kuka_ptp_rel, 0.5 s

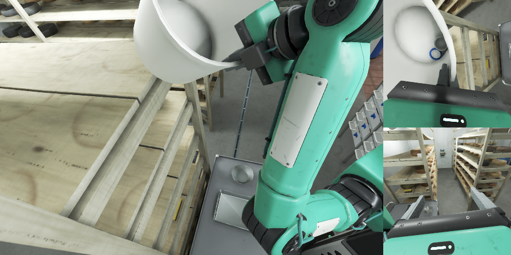R joints 40 66 52 140 -61 90 21, 268 -326 1664, 76 62 -19, 65 -75 16, 110. L joints 169 51 -95 72 -92 116 -63, 380 482 1959, 75 24 -62, -59 -17 -79, 3. Torso joints 926. Camera 96 680 2190, 60 -18 -78, -45 -88 -14

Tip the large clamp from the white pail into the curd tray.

R: PTP_REL {A1 0.04, A2 -0.03, A3 0.11, A4 0.01, A5 0.08, A6 0.09, A7 0.05}
L: PTP_REL {A1 -4.84, A2 5.64, A3 2.69, A4 19.26, A5 15.01, A6 -1.63, A7 13.35}
L: GRIP(0.0)
